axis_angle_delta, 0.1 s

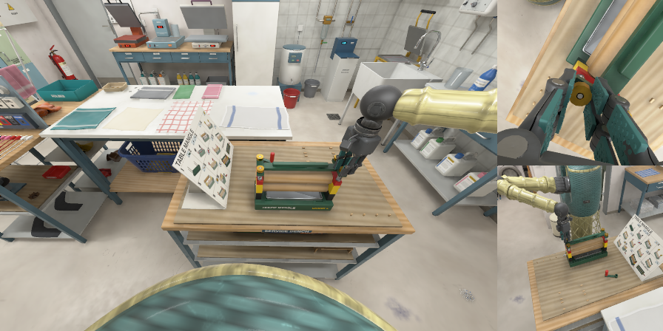R 607 -238 246, 0 0 -100, 91 42 0, 22. Base. Camera 130 13 684, 69 12 -71, 18 -98 0

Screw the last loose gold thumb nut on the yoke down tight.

position: 0.0 0.0 0.0; rotation: 0.24 0.08 -0.97 0.1; gripper: 1.6
base: 0.0 0.0 0.0
